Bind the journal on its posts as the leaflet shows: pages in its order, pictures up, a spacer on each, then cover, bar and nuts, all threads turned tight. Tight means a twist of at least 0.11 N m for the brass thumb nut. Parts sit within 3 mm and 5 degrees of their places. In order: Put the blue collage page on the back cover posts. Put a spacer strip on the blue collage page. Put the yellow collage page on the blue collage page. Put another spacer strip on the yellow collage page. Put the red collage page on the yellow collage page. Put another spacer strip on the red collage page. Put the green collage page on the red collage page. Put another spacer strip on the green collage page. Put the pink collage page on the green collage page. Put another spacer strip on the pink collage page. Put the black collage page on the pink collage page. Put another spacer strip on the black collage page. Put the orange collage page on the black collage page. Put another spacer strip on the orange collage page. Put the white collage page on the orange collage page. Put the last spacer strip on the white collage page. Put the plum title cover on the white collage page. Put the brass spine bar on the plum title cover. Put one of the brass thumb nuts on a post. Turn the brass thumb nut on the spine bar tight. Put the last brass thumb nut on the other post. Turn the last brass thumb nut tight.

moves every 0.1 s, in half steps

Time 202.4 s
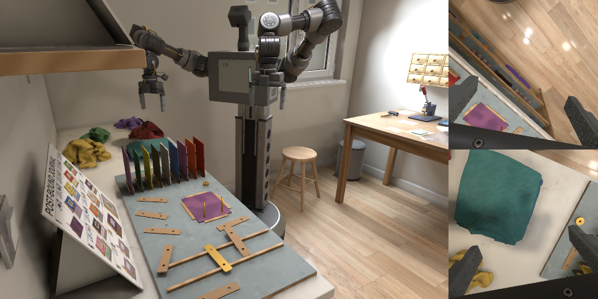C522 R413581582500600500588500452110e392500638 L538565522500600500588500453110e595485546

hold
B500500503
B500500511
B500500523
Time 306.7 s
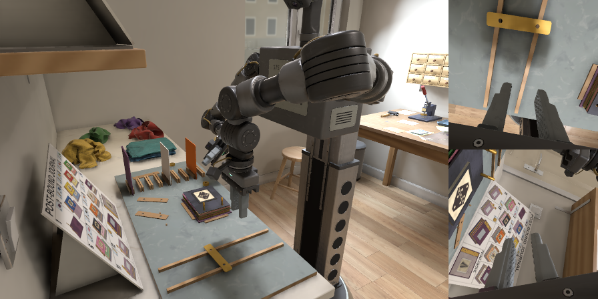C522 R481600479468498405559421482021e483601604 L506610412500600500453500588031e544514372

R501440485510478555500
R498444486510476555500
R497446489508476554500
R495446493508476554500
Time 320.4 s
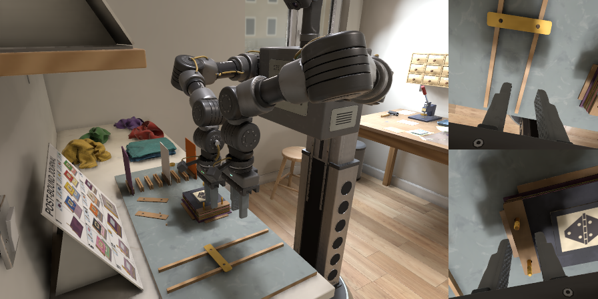C522 R486624447501600499455501590031e467529499 L506610412500600500453500588031e544514372

R493424535496520482500
R485422560495532475500
R477428578492540467500
R474436593492544464500
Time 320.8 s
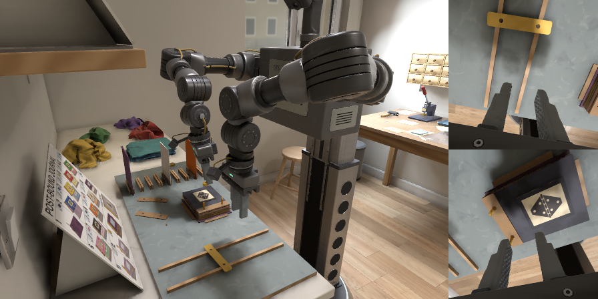C522 R483608460518598492478512597031e454524517 L506610412500600500453500588031e544514372

R472446598493544462500
R470452602493546462500e440512676
R470458602492546464500 L500498504
R467462602492546464500 L495498518
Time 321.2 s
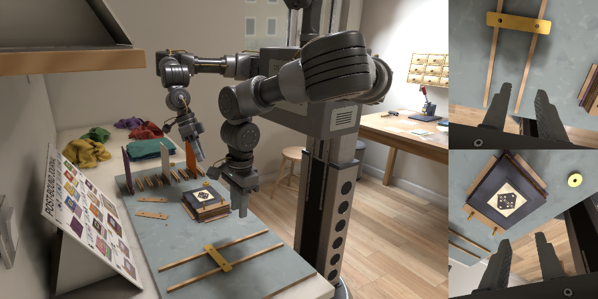C522 R477600477535591479510519598031e441526551 L506610412500600500453500588031e544514372

R466466604492546464500 L489500539
R464470605491546466500 L480504564
R461476606490546468500 L475508584
R461480606492544469500 L471514586
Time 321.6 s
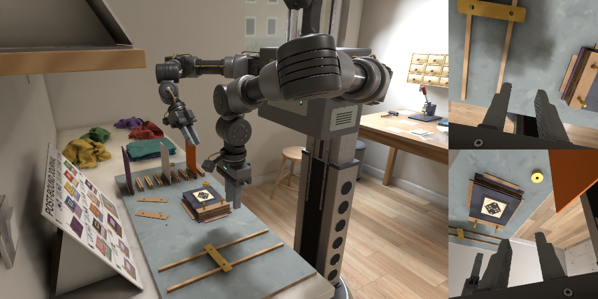C522 R469593501545578457549518585031e443532588 L502611426500600500453500588031e534515379

R461484606493542469500 L476518573
R459490605492542471500e569510644 L483518545
R458496602492542471500 L491512522e480504521
R458502602493540474500 L498506508
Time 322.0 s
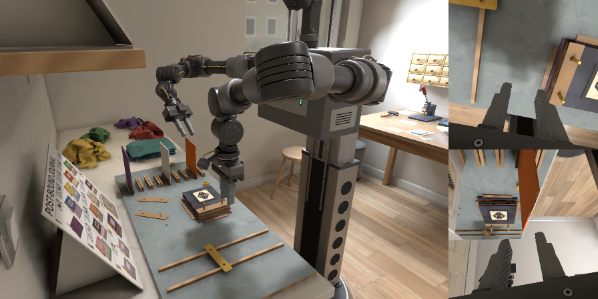C522 R461591523545566440575510566031e457535618 L499614435500600500453500588031e526518387

R460510594494538477500
R467520582495534479500
R477524558495526484500
R488522528498514490500
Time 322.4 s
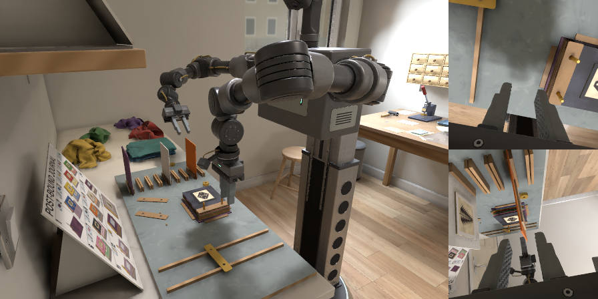C522 R455595538539558428588501548031e470537633 L499614435500600500453500588031e525518387

R496514507500506496500
hold
hold
hold
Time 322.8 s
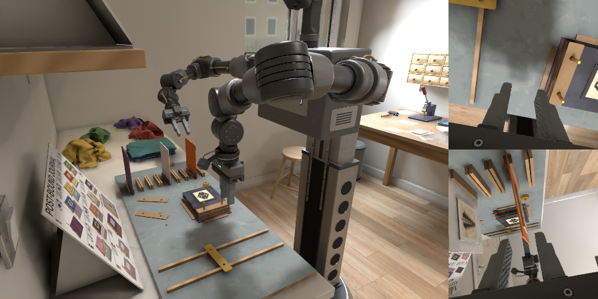C522 R454596538538558428588500547031e471537634 L499614435500600500453500588031e525518387

R505504494500500500491
R509510487
R512516477
R514518473
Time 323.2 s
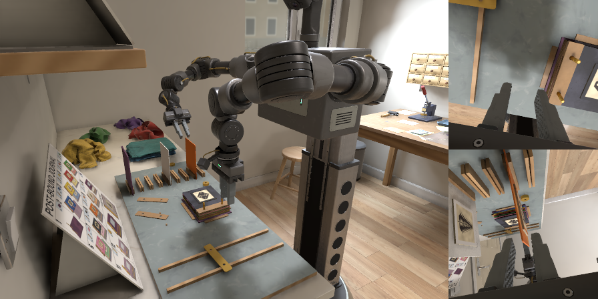C522 R456598536538558428588500547022e470538633 L499614435500600500453500588031e525518387

R516520474
R513516480
R507512486
R505506491
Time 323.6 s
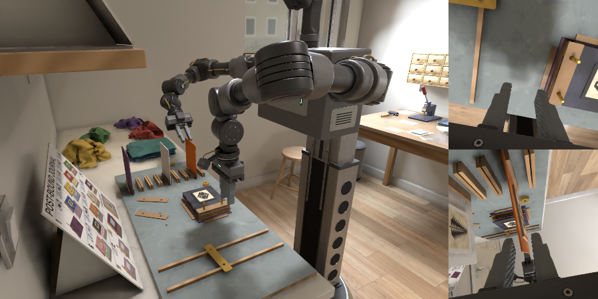C522 R458602531538558428588500547022e468540631 L499614435500600500453500588031e525518387

hold
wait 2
R502500501500500500478
hold
hold
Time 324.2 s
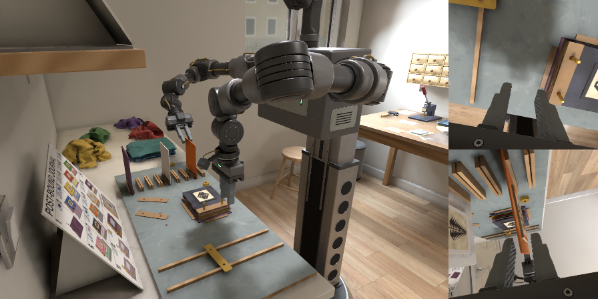C522 R458602531538558428588500547013e468540631 L499614435500600500453500588031e525518387

hold
hold
R502500501
R502496501
R502486501
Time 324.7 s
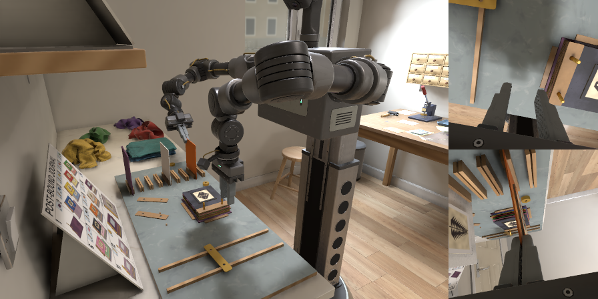C522 R458602531538558428588501547001e468540631 L499614435500600500453500588031e525518387

R503472499499500497500
R505460496498502495500
R509462487496510487500
R514472473492518476500
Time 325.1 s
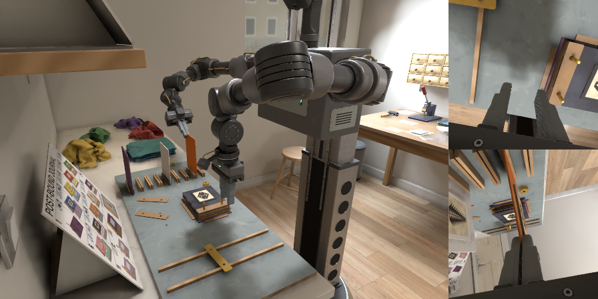C522 R458596530538556427589499545001e469539632 L499614435500600500453500588031e525518387

R516490461488526467500
R517502450485532460500
R521510446485536456500
R522512444483538455500
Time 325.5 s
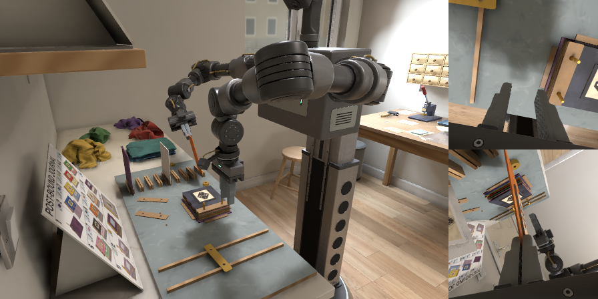C522 R462595520533539414594477526001e470543633 L499614435500600500453500588031e525518387

R524512445483538455500e498536490
R525514443483538455500
R527516440485540456500
R528516438485538456500
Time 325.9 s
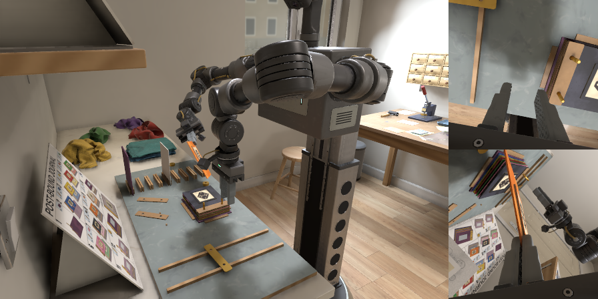C522 R467597510521522405588454508001e469552630 L499614435500600500453500588031e525518387

R528516438485538454500
R529518441485538454500
R527520444487538455500
R524522449487538455500e509594448
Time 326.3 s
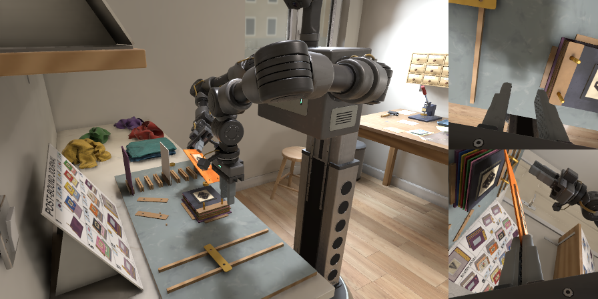C522 R472601498500509400569428493001e469568622 L499614435500600500453500588031e525518387

R522522453488538453500
R519522458488538453500
R519524463488538453500
R518528466488538453500
